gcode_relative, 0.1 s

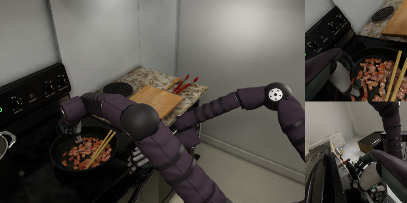R 343 407 989, -4 82 -57, -47 49 73, 17, tips 15 25 139, 21 58 140, 4 55 141, -12 52 136, -27 55 121. L 555 618 994, 1 -3 -100, -93 -38 0, 22, tips 14 -15 122, 15 -69 123, 6 -35 80, -9 -32 70, -22 -32 63. Camera -371 450 1749, 83 -14 -54, -17 -99 -1

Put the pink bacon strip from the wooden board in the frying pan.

T1 G91 G1 X0.0 Y0.0 Z0.0 A0.0 B0.0 C0.0 S22.3
T1 M100 (thumb) -0.2 -2.3 0.1
T1 M100 (index) 0.1 2.2 0.0
T1 M100 (middle) -0.1 2.3 0.0
T1 M100 (ring) 0.0 2.6 0.0
T1 M100 (little) 0.0 2.6 0.0
T2 G91 G1 X-2.0 Y-1.7 Z12.7 A1.3 B-1.4 C0.0 S26.4
